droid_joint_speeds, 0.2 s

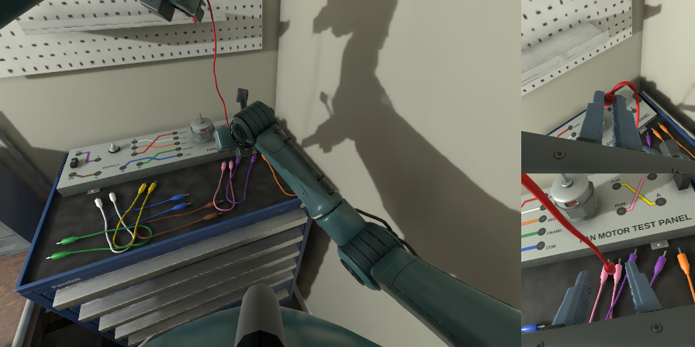R joints 49 -6 -39 80 14 -77 22, 609 78 1066, 63 32 -70, 41 -91 -5, 40. L joints 105 35 -74 96 55 -77 31, 615 123 1363, 87 -11 -48, -30 -89 -34, 11. Torso joints 494. Base. Head 0 43. Camera 112 0 1427, 73 0 -68, 0 -100 0

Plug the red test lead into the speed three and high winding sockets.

[0.05, -0.05, 0.00, -0.23, 0.00, 0.15, -0.03, 0.64, 0.00, 0.00, 0.00, 0.00, 0.00, 0.00, 0.00, 1.00, 0.000, 0.000, 0.000, 0.00, 0.00, 0.00]
